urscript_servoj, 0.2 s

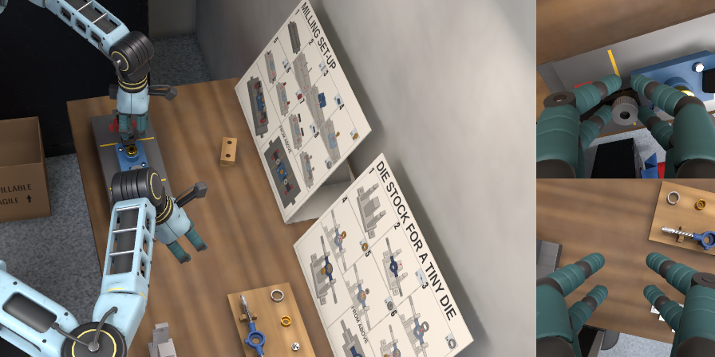R joints 84 54 -81 128 -113 83 -30, 463 -139 1036, 42 10 -90, 24 -97 1, 38, tips 19 -27 131, 19 27 131, -19 27 131, -19 -27 131. L joints 95 60 -106 113 -93 78 -54, 436 242 945, 0 0 -100, -29 -96 0, 7, tips 19 12 131, 19 -12 131, -19 -20 133, -19 19 133. Torso joints 736. Base. Camera 224 -1083 2387, 24 60 -76, 96 -28 8
servoj([1.4604, 0.9441, -1.4138, 2.2255, -1.9656, 1.4416, -0.5270]) # right
rq_move(169) # right
set_thumb([0.019, -0.027, 0.131]) # right
set_index([0.019, 0.027, 0.131]) # right
set_middle([-0.019, 0.027, 0.131]) # right
set_ring([-0.019, -0.027, 0.131]) # right
servoj([1.6562, 1.0546, -1.8527, 1.9719, -1.6158, 1.3595, -0.9483]) # left
rq_move(238) # left
set_thumb([0.019, 0.012, 0.131]) # left
set_index([0.019, -0.012, 0.131]) # left
set_middle([-0.019, -0.020, 0.133]) # left
set_ring([-0.019, 0.019, 0.133]) # left
set_torso([0.736])
set_base([0.000, 0.000, 0.0000])

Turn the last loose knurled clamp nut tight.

servoj([1.4601, 0.9434, -1.4138, 2.2239, -1.9659, 1.4410, -0.5278]) # right
rq_move(168) # right
set_thumb([0.019, -0.027, 0.130]) # right
servoj([1.6490, 1.0486, -1.8497, 1.9779, -1.6199, 1.3584, -1.1708]) # left
rq_move(239) # left
set_index([0.019, -0.011, 0.131]) # left
set_middle([-0.019, 0.017, 0.113]) # left
set_ring([-0.019, -0.017, 0.113]) # left
set_base([0.000, 0.000, 0.0005])
